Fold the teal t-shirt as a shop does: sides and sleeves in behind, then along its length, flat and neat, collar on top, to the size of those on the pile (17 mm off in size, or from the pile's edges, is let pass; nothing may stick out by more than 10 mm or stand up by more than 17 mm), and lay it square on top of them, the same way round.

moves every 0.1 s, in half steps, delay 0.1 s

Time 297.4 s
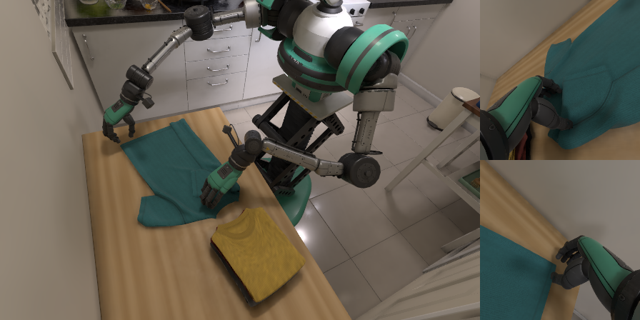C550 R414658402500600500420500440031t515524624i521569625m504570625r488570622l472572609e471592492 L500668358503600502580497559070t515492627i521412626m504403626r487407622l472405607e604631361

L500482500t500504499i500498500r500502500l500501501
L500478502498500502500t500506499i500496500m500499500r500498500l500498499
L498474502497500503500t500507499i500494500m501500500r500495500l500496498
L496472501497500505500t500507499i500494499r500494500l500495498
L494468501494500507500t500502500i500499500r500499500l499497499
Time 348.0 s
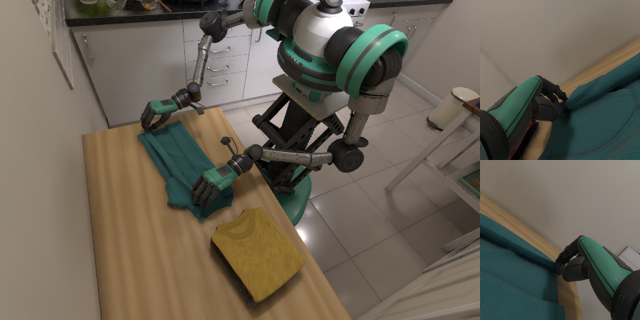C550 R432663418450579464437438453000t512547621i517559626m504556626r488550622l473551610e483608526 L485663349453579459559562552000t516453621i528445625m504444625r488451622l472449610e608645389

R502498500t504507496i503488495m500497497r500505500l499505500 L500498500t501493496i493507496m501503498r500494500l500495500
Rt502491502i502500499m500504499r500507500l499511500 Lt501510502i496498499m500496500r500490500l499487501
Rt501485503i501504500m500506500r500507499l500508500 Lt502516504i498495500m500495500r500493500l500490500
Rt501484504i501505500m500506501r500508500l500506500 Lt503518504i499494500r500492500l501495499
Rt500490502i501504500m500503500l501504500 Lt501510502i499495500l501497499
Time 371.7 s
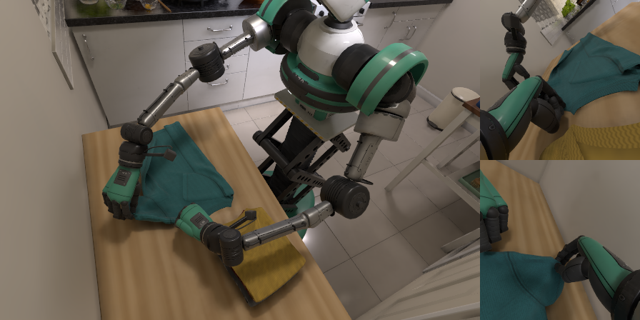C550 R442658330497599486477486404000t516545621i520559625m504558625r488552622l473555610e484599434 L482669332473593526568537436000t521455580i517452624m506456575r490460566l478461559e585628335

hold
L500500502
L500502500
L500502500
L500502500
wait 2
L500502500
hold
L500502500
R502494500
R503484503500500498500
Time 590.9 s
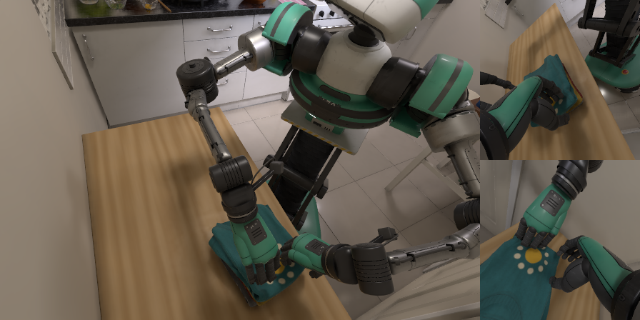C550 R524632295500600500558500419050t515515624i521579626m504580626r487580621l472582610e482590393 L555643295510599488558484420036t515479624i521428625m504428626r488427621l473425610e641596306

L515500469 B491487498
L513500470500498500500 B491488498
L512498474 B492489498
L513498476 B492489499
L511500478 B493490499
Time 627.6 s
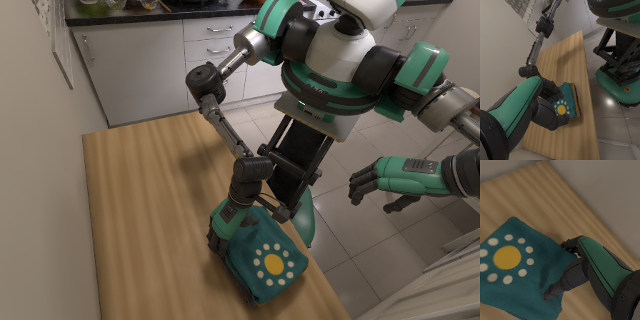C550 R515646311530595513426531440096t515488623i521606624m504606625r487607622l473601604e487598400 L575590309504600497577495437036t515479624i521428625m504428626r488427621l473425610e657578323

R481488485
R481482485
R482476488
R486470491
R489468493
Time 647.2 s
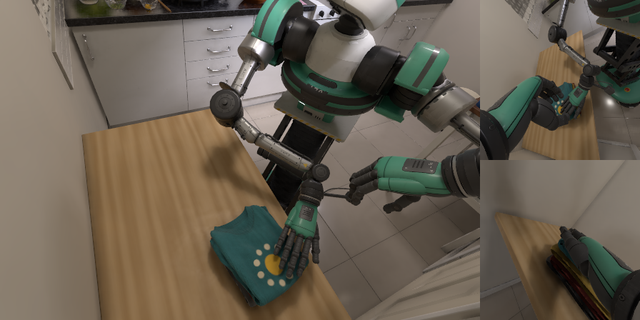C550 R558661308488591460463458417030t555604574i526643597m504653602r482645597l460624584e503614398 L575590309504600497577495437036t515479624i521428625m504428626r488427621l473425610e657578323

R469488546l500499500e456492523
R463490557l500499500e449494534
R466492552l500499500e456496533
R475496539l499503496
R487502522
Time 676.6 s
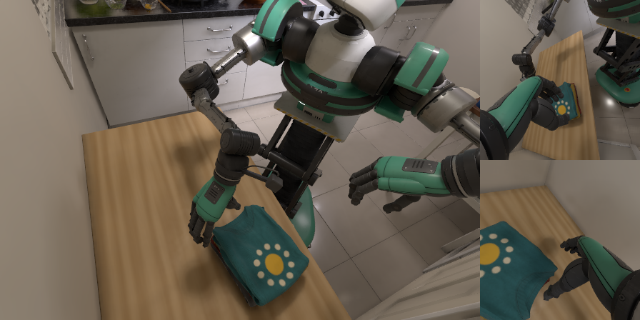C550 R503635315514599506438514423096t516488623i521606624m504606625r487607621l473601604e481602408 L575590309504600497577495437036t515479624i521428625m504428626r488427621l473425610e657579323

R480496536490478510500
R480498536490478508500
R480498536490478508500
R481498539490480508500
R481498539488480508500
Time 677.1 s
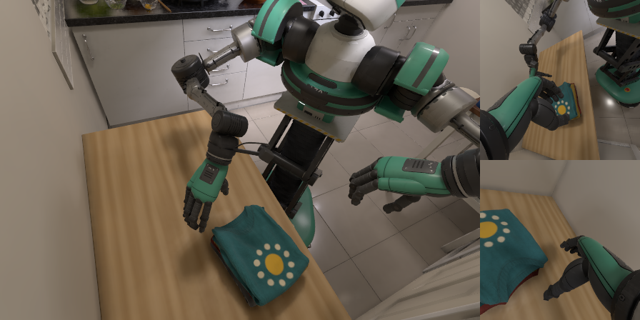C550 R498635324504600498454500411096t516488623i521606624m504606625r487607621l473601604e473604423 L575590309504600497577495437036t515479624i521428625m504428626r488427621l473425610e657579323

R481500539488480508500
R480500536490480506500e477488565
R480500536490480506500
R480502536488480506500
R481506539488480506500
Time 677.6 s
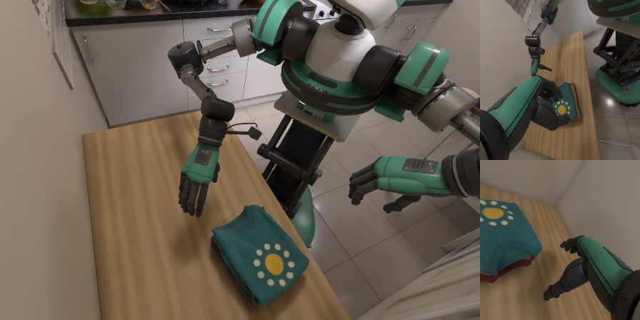C550 R492635334499599488472488405096t516488623i521606624m504606625r487607621l473601604e467602440 L575590309504600497577495437036t515479624i521428625m504428626r488427621l473425610e657578323

R481508539487480503500
R481510539487480503500
R479514538487480503500
R479516538487480501500
R479518538485480501500
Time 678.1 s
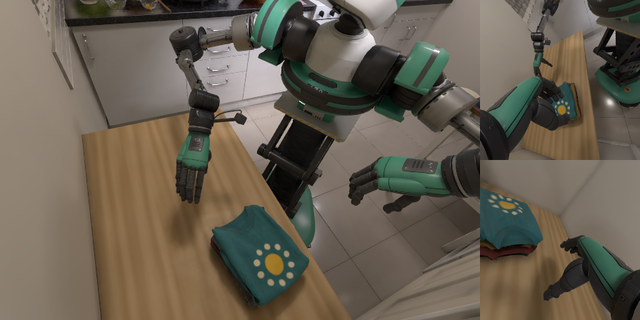C550 R487638343499597476491476403096t516488623i521606624m504606625r487607621l473601604e465598459 L575590309504600497577495437036t515479624i521428625m504428626r488427621l473425610e657578323

R482520537485480501500
R481522539486480499500
R481524539486480499500
R480524536486480499500
R485522531488482497500
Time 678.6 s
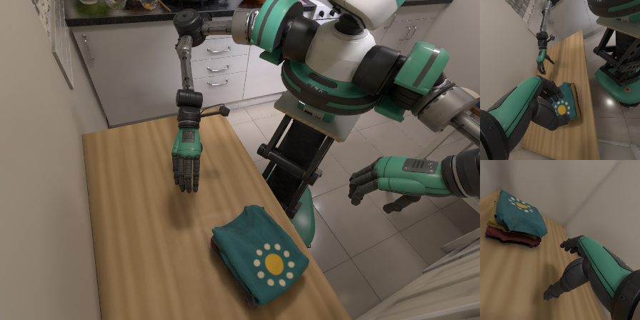C550 R482644353504593464509463407096t516488623i521606624m504606625r487607621l473601604e466591475 L575590309504600497577495437036t515479624i521428625m504428626r488427621l473425610e657578323

R485516523490488498500
R487514520492490500500
R487516520492490500500
R487518522492488500500
R487520524490488498500
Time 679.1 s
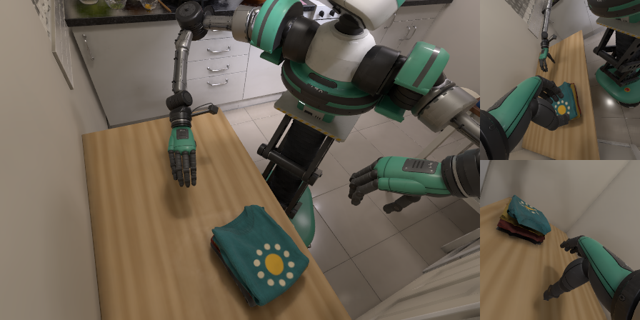C550 R478648360510589456519455413096t516488623i521606624m504606625r487607621l473601604e467587480 L575590309504600497577495437036t515479624i521428625m504428626r488427621l473425610e657578323

R489516522490488498500
R493508513
hold
hold
hold
R500500500498500500500
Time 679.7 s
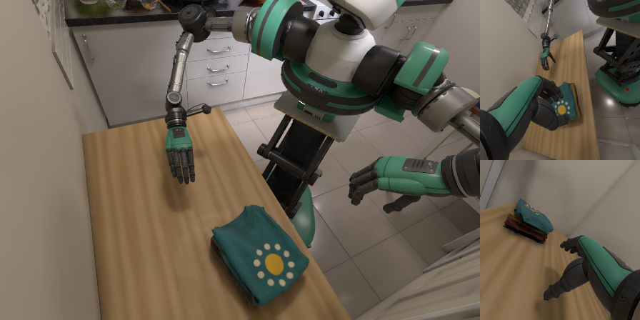C550 R476651363514587452524451416096t516488623i521606624m504606625r487607621l473601604e469590483 L575590309504600497577495437036t515479624i521428625m504428626r488427621l473425610e657578323

hold
hold
hold
hold
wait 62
R502498498494498499500
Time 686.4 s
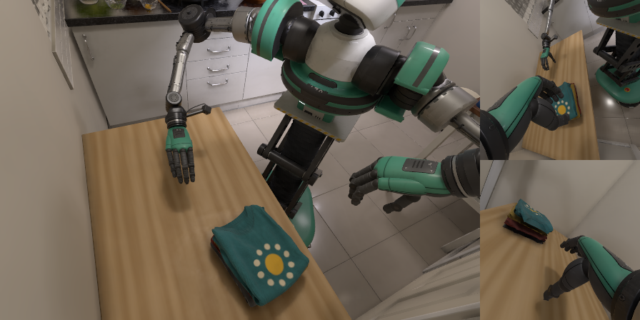C550 R476651363514587452524450417096t516488623i521606624m504606625r487607621l473601604e469590483 L575590309504600497577495437036t515479624i521428625m504428626r488427621l473425610e657578323

R502498498488498497500
R504500499485500495500
R505500497481500494500e520544513
R503500497479500493500
R503500497477500493500e534564514
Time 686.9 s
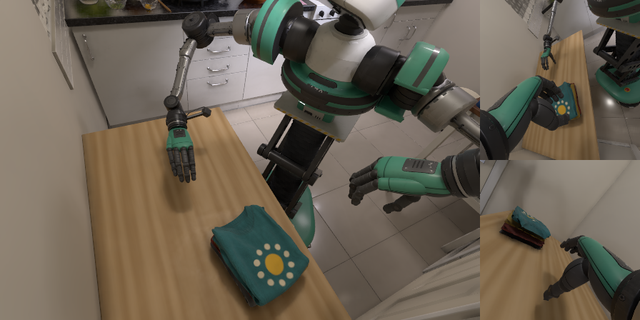C550 R478651362517579441522439424096t516488623i521606624m504606625r487607621l473601604e472596485 L575590309504600497577495437036t515479624i521428625m504428626r488427621l473425610e657578323

R501498496477500495500e543572512
R502500498477500495500
R502500498479500493500e547568502
R502500498479500493500
R502500498483500494500e542552495
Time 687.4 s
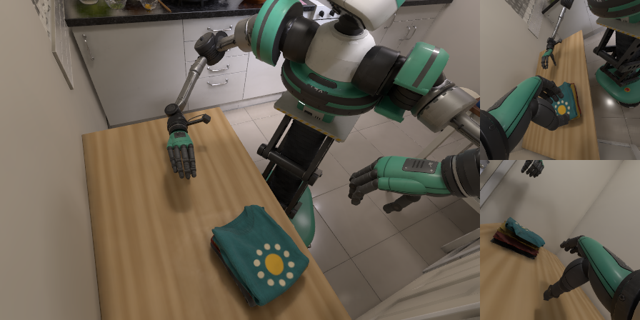C550 R478650361522564426518423439096t516488623i521606624m504606625r487607621l473601604e482613487 L575590309504600497577495437036t515479624i521428625m504428626r488427621l473425610e657579323

R503500497486500497500
R502500498492500498500
hold
hold
hold
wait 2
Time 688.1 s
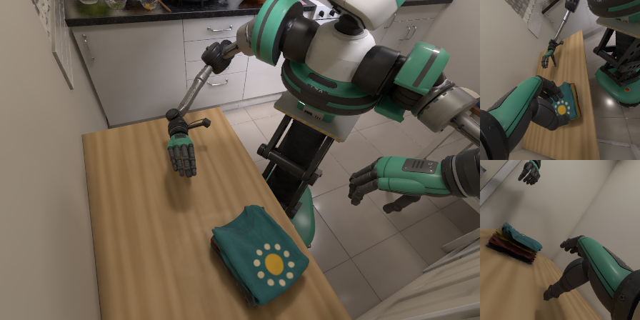C550 R479650360523557421516418445096t516488623i521606624m504606625r487607621l473601604e489622486 L575590309504600497577495437036t515479624i521428625m504428626r488427621l473425610e657578323

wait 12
Rt517511503i501507497m500503500r500501500
Rt546537498i502516493m500516497r499508498l498504498
Rt558566481i504528482m500530490r498516493l495509494
Rt537585460i504526480m500537481r496530482l491516488
Rt497580455i503517486m500525485r497524485l490516486
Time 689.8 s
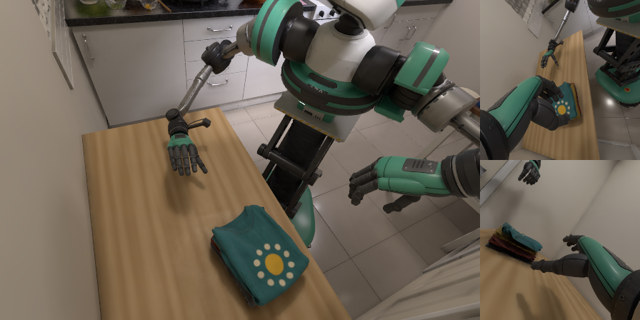C550 R479650360523557421516418445078t572536614i524628612m504630619r486619617l470606601e489622486 L575590309504600497577495437036t515479624i521428625m504428626r488427621l473425610e657578323

Ri501507493m500512490r498513490l492514487
Rt480522488i501506494m500507493r498509491
Rt489507497
R504500499t494503499r499505495l499503496
R525502489508500502500t497502499e504504501
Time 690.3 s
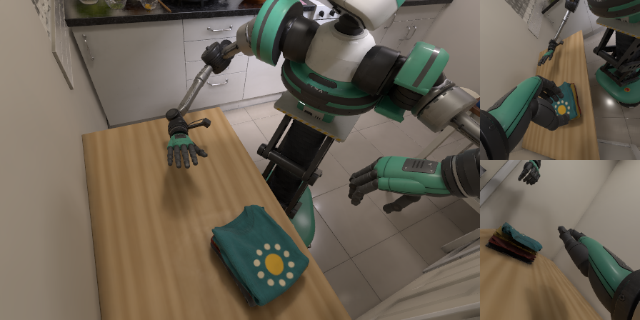C550 R479650360523557421516418445031t558603575i527643597m504653602r482644598l461621588e489622486 L575590309504600497577495437036t515479624i521428625m504428626r488427621l473425610e657578323

R547504482516500503500i500500499l499502497e502502500
R558504478520502504500e494494499
R559504476520502504500e483486494
R557504476520502504500e466474486
R557502476518502504500e448458478
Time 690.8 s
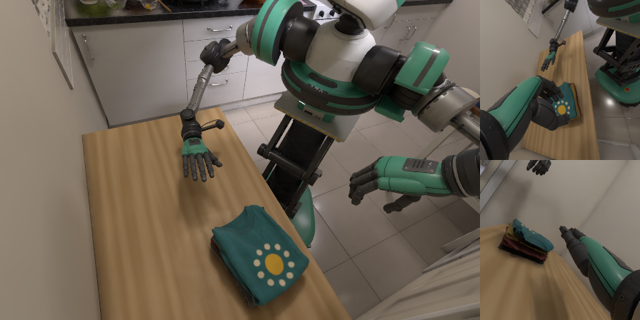C550 R492652355520569431518428433029t556604574i527643596m504653602r482645597l460621588e488621485 L575589309504600497577495437036t515479624i521428625m504428626r488427621l473425610e657578323

R550502476516500503500
R546504479516500503500i500500501l500502497
R541502482514502503500
R532502487510502502500
R527502488510502500500
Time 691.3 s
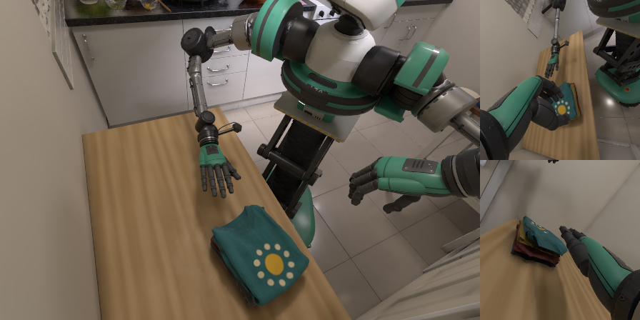C550 R504653349517579441520438424030t556604574i527644597m504653602r482645597l461621588e472606476 L575590309504600497577495437036t515479624i521428625m504428626r488427621l473425610e657578323

R530502486512502501500i500500499
R535504481514502501500
R542506477516500502500i500500499
R547504472518500502500e481454410
R552502469520502504500e486442397
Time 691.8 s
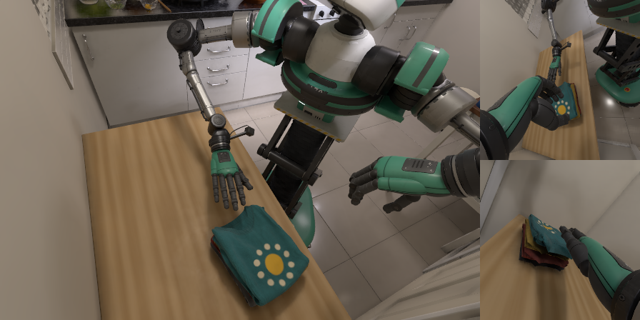C550 R513654344515585450519448417029t556604574i527643596m504653602r482645597l461621588e463594460 L575590309504600497577495437036t515479624i521428625m504428626r488427621l473425610e657578323

R554502469520502504500e496420378
R549502472518502502500e514396364
R538504476516502502500e531388370
R530504478514502503500e546398385
R522506484509502504500e543428415
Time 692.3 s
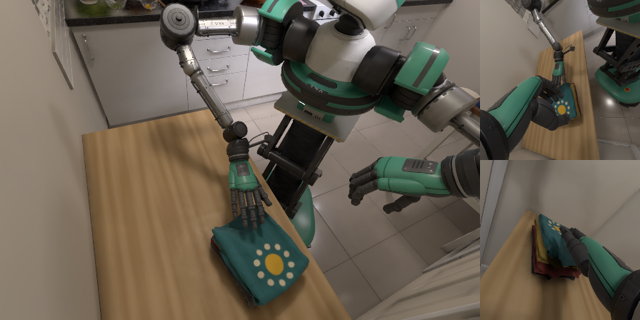C550 R524655337512592464518462409029t556604574i527643596m504653602r482645597l461621588e464572428 L575590309504600497577495437036t515479624i521428625m504428626r488427621l473425610e657578323

R514508491506500501500e535454446
R507512497
R502518500
R500524500
R500524500
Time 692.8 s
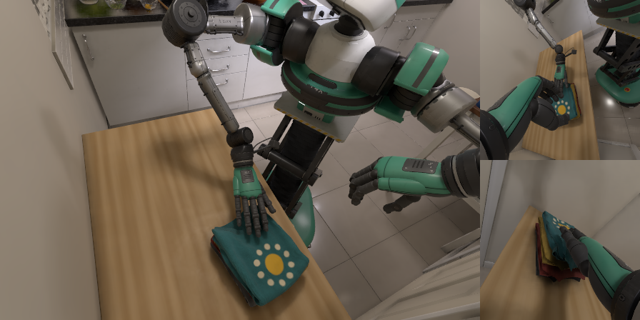C550 R527659335511594467518465408029t556604574i527643596m504653602r482645597l461621588e471563415 L575590309504600497577495437036t515479624i521428625m504428626r488427621l473425610e656579323

R502516500
hold
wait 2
R500500502
R500502502
R500504502
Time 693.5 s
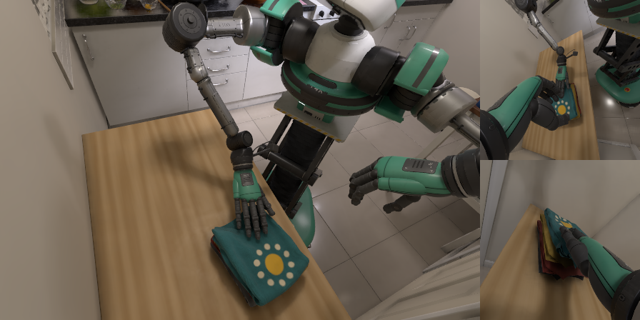C550 R527662335511594467518465408029t556604574i527643596m504653602r482645597l461621588e471566414 L575590309504600497577495437036t515479624i521428625m504428626r488427621l473425610e657579323

R500506500
R500506500
R502504502
R503504505
R503504505
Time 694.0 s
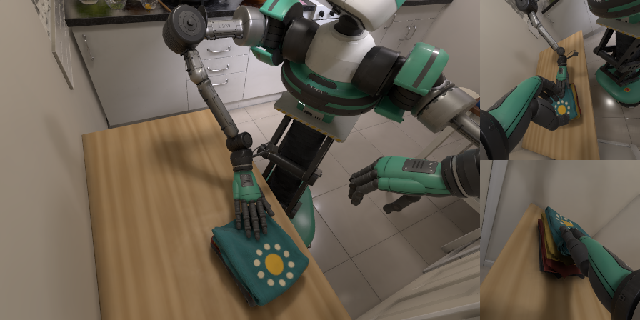C550 R527663336511594467518465408029t556604574i527643596m504653602r482645597l461621588e471567414 L575590309504600497577495437036t515479624i521428625m504428626r488427621l473425610e657579323

R505504503
R505506503
R505506505
R503504505
R502504502
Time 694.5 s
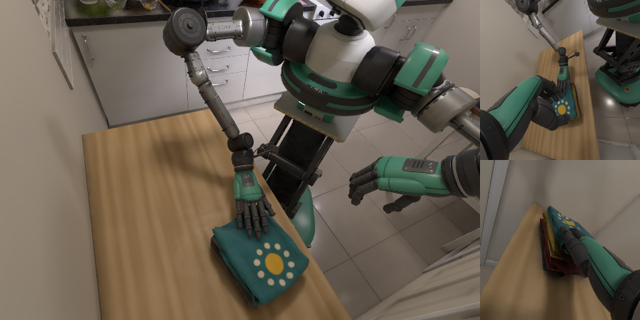C550 R528664337511594467518465408030t556604574i527643596m504653602r482645597l461621588e471568413 L575590309504600497577495437036t515479624i521428625m504428626r488427621l473425610e657579323

R502504502
Rm501500501
Ri500500501
hold
Rm501500500
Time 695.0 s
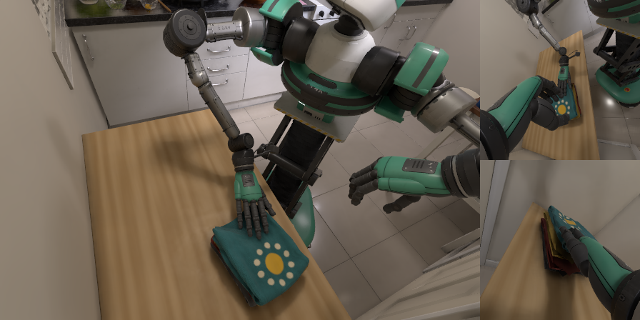C550 R528665337511594467518465408030t556604574i527644596m504655601r482645597l461621588e471569413 L575590309504600497577495437036t515479624i521428625m504428626r488427621l473425610e657579323

Rm501501499
Rr501499501
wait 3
Rm500499500
Ri500499500r500499501
Rm500497501
hold
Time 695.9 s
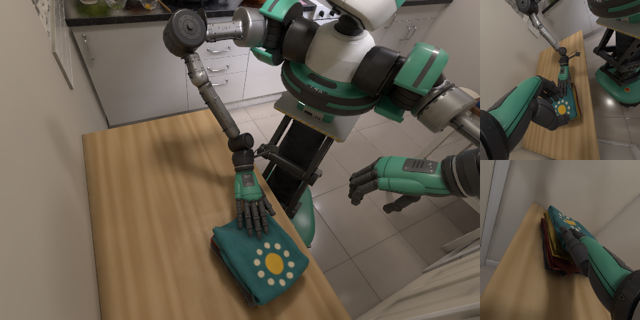C550 R528665337511594467518465408030t556604574i527643597m505655600r483645597l461621588e471569413 L575590309504600497577495437036t515479624i521428625m504428626r488427621l473425610e657579323

Rm500497502
Rm500496504
R500502500
hold
Rm500498503
Rr499500500 Lt500502500i500499500m500499500r500499500l500498500
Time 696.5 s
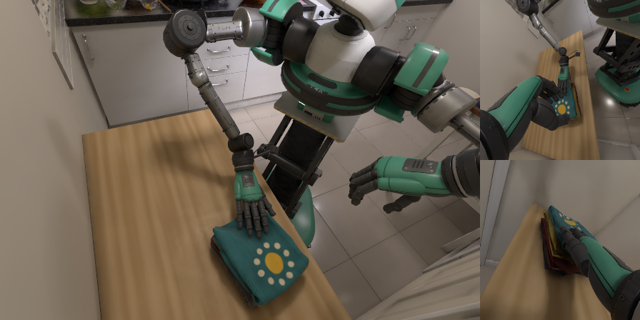C550 R528665337511594467518465408028t556604574i527643596m505651602r483644598l461621588e471569413 L575590309504600497577495437036t515479624i521428625m504428626r488427621l473425610e657579323

R500490500m499498504 L487504495498490498500t500503500i500497500m500497500r500497500l500496500
R500478500m499498503 L468510489497478493500t500501500i500499500m500499500r500499500l500499500
R498472500m500500501 L454514484496472491500t500505500i500495500m500495500r500495500l500495500
R497472497m500502498r501500500 L451516483495470493500t500501500i500499500m500499499r500499500l500499500
R497476497m500503497 L452516485495470493500t500506500i500494500m500494499r500494500l500494500
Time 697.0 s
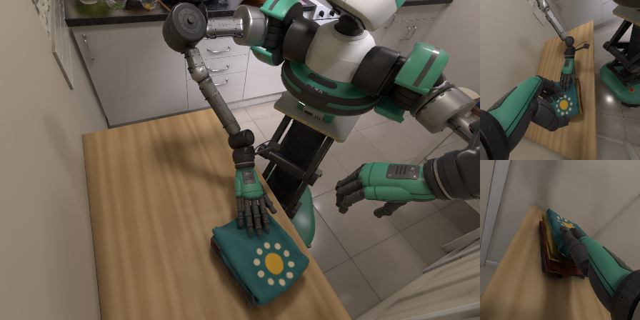C550 R528661337511594467518465408028t556604574i527643597m504651605r482644598l461621588e471566414 L568592307510599496586489450044t515482624i521424625m504424626r488423621l472421610e652579321

R498482498m500502498 L454516486496470491500t500501500i500499500m500499500r500499500l500500499
R495490495500498500500 L456518488498470491500t500506500i500494500m500494500r500494500l500495499
R492496488498496500500 L456518488497470493500t500501500i500499500m500499500r500499500l500499500
R486498479496492501500 L456518488497472493500t500506500i500494500m500494500r500494500l500494500
R484500472494486501500 L456518488498474491500t501501500i500499500m500499500r500499500l501498500
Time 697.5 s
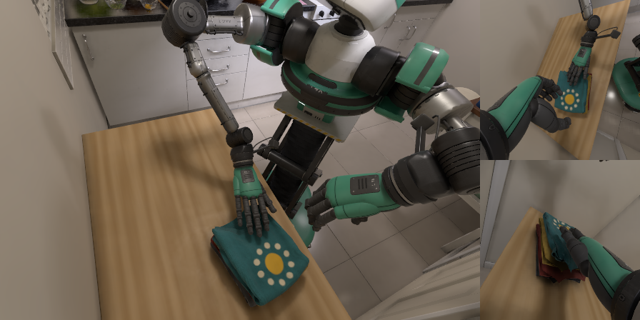C550 R527658335511593466520465409029t556604574i527643597m504653602r483644598l461621587e471563415 L556597303519598497595481476053t514487624i521419625m504419625r488418622l472416609e643579318

R481500465492482498500 L457520490500474492500t501506500i500495500m500495500r500495500l500495500
R480500461490480498500 L457520490500474492500t500501500i500499500m500499500r500499500e464492494
R478500460488480497500 L459518491499474494500t500506500i500494500m500494500r500495500l500497499
R478498460488480497500 L459518491499474494500t500501500i500499500m500499500r500499500
R478500462490480500500 L461522493502474492500t500506500i500495500m500495500r500495500l500497499
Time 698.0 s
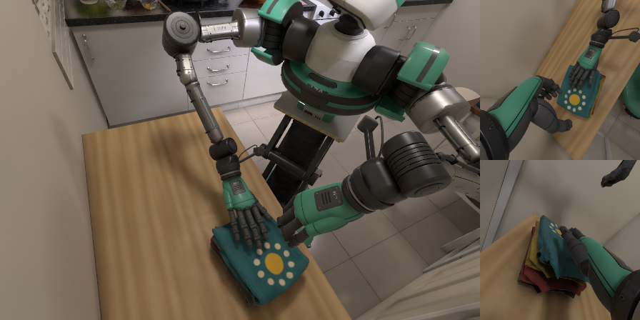C550 R522658325519591462535458417029t556604574i527643597m504653602r483644598l461621587e467574420 L545602301527596503596473499065t515493624i521413625m504413625r488413622l473411609e633578316

R477500464490482500500 L461522491502474492500t500501500i500499500m500499500r500499500l499498499
R479502473492488498500 L461522493501476494500t500506500i500494500m500494500r500494500l499493498
R484504482494494499500 L460520495503476495500t500502500i500499500m500499500r500499500l500498499
R495502487494496499500 L458520497503474495500t500506500i500495500m500494500r500494500l500495498
R500506492 L455522498504472493500t500503500i500498500m500499500r500499500l500499500
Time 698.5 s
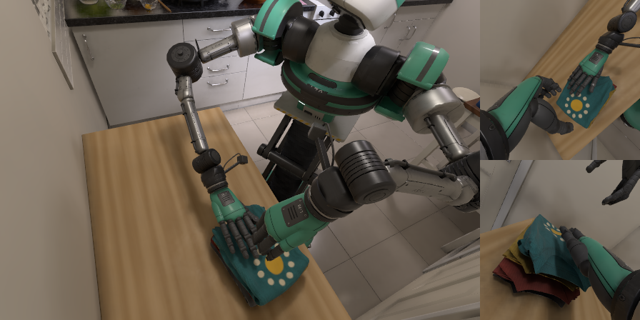C550 R518659317524588460545453424029t556604574i527643597m504653602r483644598l461621587e468599429 L534608299532594512592466521074t515498624i521409625m504409625r487408622l472407608e621578315

R499510496496500499500 L454524502504472493500t500506500i500494500m500494500r500494500l500496498
R499512496 L454524504506472493500i500497500m500499500r500499500l500499499
R500512498 L454524506506472493500t500505500i500494500m500494500r500494500l500495498
R502508498498500498500 L456524505506474493500i500498500m500498500r500498500l499496498
L457524507506476493500t500505499i500495499m500493500r500493500l499492496
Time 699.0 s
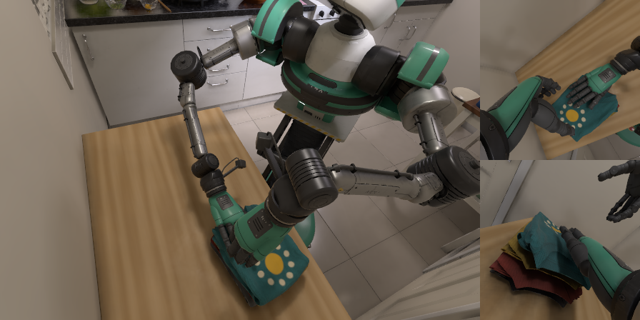C550 R518662316525587458545451426029t556604574i527643597m504653602r483644598l461621587e470605430 L522614300534591525581458542090t515506624i521400625m504402625r487402622l473404607e607579317

R500502500 L459526507505478495500t500501500i500498500m500498500r500498500l500496498
L464526506505480495500t500504499i500496499m500494500r500494500l500494497
L470528506505484495500t500499500i500500501m500499500r500499500l500497499
L476528507503488497500t500503499i500497499m500496500r500496500l499495497
L483528504503492497500
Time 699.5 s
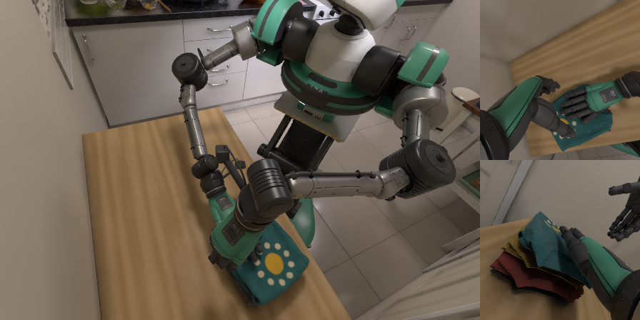C550 R518662316526587457545450426029t556604574i527643597m504653602r483644598l461621587e471607431 L513622302533587536569452553096t515509624i521397625m504396625r487396622l472399604e595580321

L487530503503494497500
L491532502502498498500
L493532503502500498500l500501501
L496532501502500498500
L495534503502500498500l501500500
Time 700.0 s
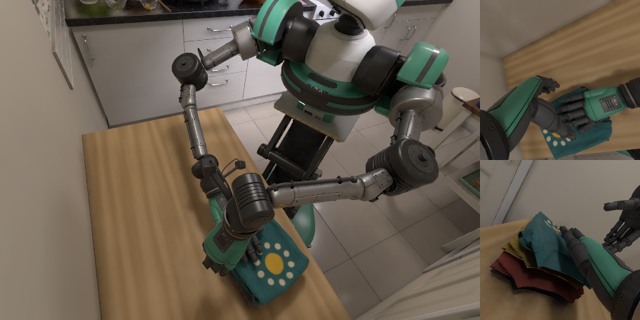C550 R518662316526587457545450426029t556604574i527643597m504653602r483644598l461621587e471607431 L510630303534585539566448554096t515512623i521394624m503394625r487393622l472396602e590582324

L498534502500500498500l500499500e493506505
L500522502500500498500
L500508500
hold
hold
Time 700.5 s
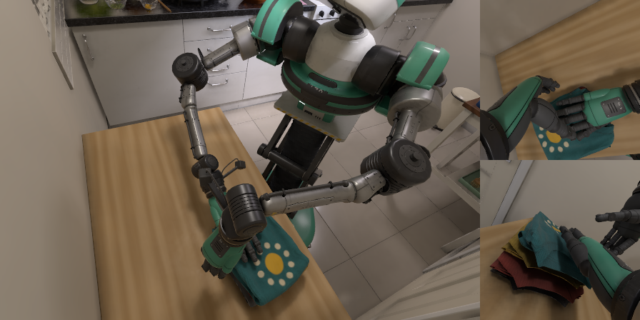C550 R518662316526587457545450426029t556604574i527643597m504653602r483644598l461621587e471607431 L509636303535584540566447554096t515512623i521394624m503394625r487393622l472395602e589584325

hold
hold
hold
L500498500
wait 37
R496498501500494502500 L500506502
R493498503500488502500 L501514504
R491498502500486500500 L503520505
R491500502500486500500 L503518505
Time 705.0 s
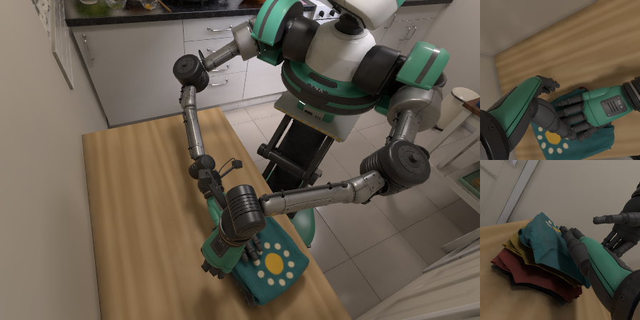C550 R517662316528587459549451428029t556604574i527643597m504653602r483644598l461621587e472608431 L509638304535585540566447554096t515512623i521394624m503394625r487393622l472395602e589585325

R493498503500488500500 L503518505
R495498503500490500500 L505516505
R496498501498492500500 L507516506
L507518506
R500500500500498500500 L507516504
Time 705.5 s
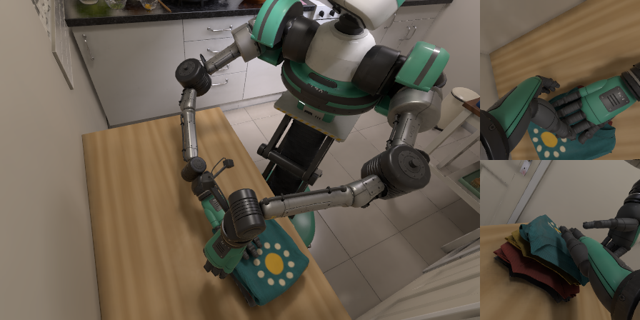C550 R516662317532586461556450434029t556604574i527643597m504653602r483644598l461621587e474611431 L510642305535585540566447554096t515512623i521394624m503394625r487393622l472395602e590588325

L507510506500502500500
L509506506
L509502506
Ri500501500 L509500506
L507498506
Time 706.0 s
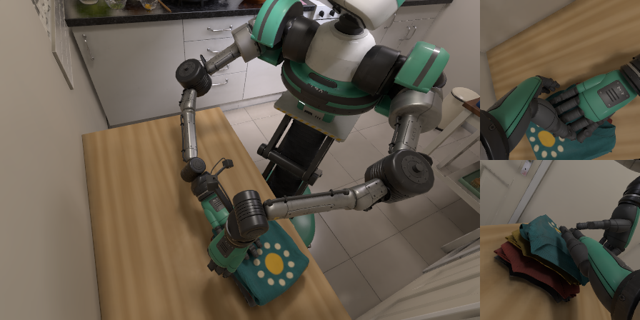C550 R516662317532587461556450434029t556604574i527643597m504653602r483644598l461621587e474611430 L512645307536584540566447553096t515512623i521394624m503394625r487393622l472395602e593590324

L507500506
L507500504
L505498503
hold
hold
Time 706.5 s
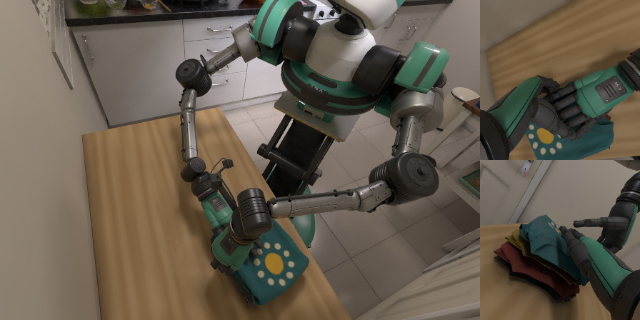C550 R516662317532587461556450434030t556604574i527644597m504653602r483644598l461621587e474611430 L514645308536584540566447553096t515512623i521394624m503394625r487393622l472395602e596590323

L500500500
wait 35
L497500503
R500500502 L494500507
R500500502502500498500 L494500507500498500500
L497500505
R500502500 L499500504
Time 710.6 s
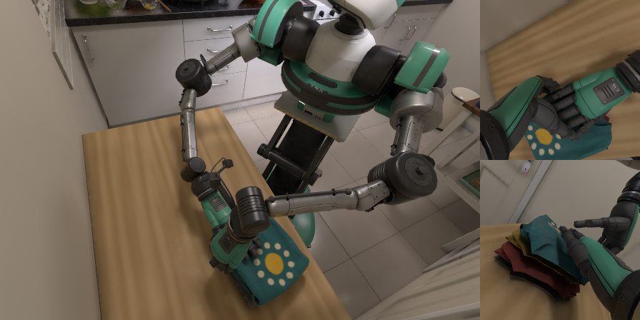C550 R515662317532587462556450434030t556604574i527644597m504653602r483644598l461621587e474611430 L513645309535584540566447553096t515512623i521394624m503394625r487393622l472395602e595590323

R502504500
R502506500
R500508500498500500500
R500510500
R500512500
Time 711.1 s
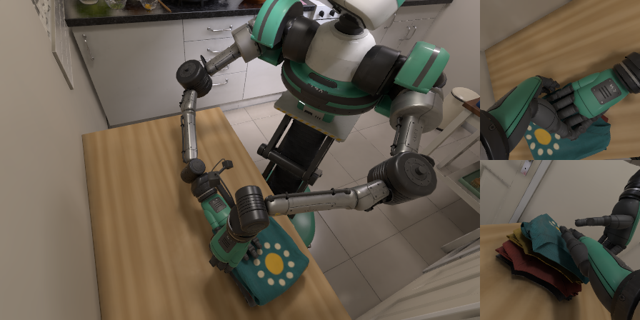C550 R516663317532587462556450434030t556604574i527644597m504653602r483644598l461621587e475612430 L513645309535584540566447554096t515512623i521394624m503394625r487393622l472395602e595590323

R500514500498500500500
R500516500
hold
hold
R500500500
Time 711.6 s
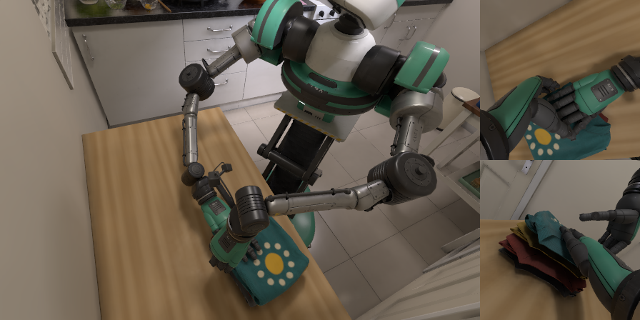C550 R516667317533586461555449434030t556604574i527644597m504653602r483644598l461621587e477615430 L513645309535584540566447554096t515512623i521394624m503394625r487393622l472395602e595590323

Rl499502497
hold
Rl499503496
R500504500
R500508500l500503495
R502510500l500501498
R502510500l500501497
R500512500
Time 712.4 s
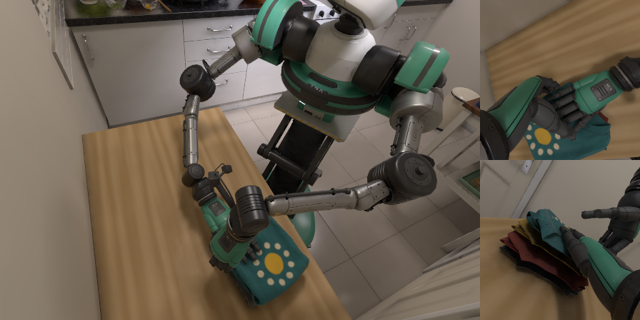C550 R516668317533586461555449434030t556604574i527644597m504653602r483645597l460622586e477616430 L513645309535584540566447554096t515512623i521394624m503394625r487393622l472395602e595590323

R500512500l499502496
R500512500l499501497
R502510500l499501496
R502510500r499499501l499502495
R500510500i500499501l499502495
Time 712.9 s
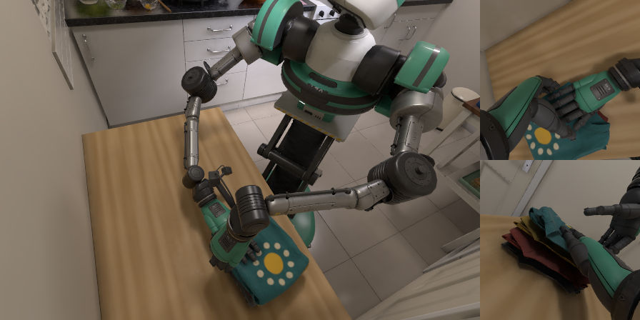C550 R516670317533585460555448435030t555604574i527644596m504654601r483646596l460624583e478617430 L513645309535584540566447554096t515512623i521394624m503394625r487393622l472395602e595590323

Rl500500498
Rm501499501r499499502l500497502
Rt500499501l500499502
Ri500499501r499498503l500500502
Rm500498501l500500502
